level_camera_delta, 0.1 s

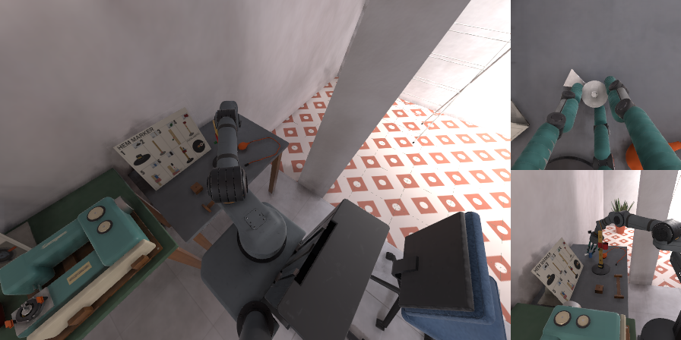R -181 812 867, -16 91 37, 63 -20 76, 37. Camera 877, 0 82 57, 100 0 0

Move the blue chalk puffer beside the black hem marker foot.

R500466500500500500487
